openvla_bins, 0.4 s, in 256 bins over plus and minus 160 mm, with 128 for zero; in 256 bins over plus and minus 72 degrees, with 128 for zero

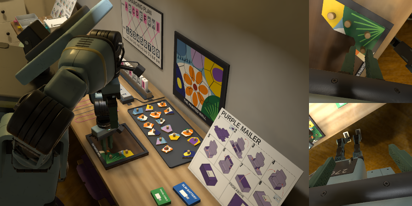R -122 25 1027, 1 84 54, 22 53 -82, 110. L -205 191 1569, 1 84 54, -75 36 -56, 21. Base. Camera 1873, 0 -84 -54

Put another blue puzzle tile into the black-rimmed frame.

128 128 128 128 128 128 255 200 115 142 124 121 118 48 128 128 128
